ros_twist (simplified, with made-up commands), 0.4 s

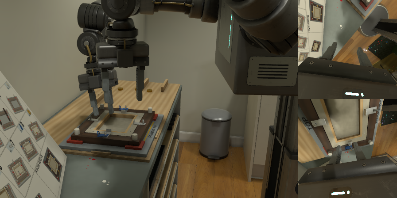R 491 13 108, -16 16 -97, -98 8 18, 38. L 396 251 236, 0 -1 -100, -96 -28 0, 64. Base. Camera 301 968 472, 5 -95 -32, -100 -5 1

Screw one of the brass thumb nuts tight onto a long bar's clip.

right_twist: {linear: {x: -0.058, y: -0.266, z: -0.024}, angular: {x: -0.02, y: -0.13, z: 0.35}}
right_gripper: {position: 0.038}
left_twist: {linear: {x: 0.000, y: 0.000, z: 0.000}, angular: {x: 0.00, y: 0.00, z: 0.00}}
left_gripper: {position: 0.064}
cmd_vel: {linear: {x: 0.000, y: 0.000}, angular: {z: 0.000}}
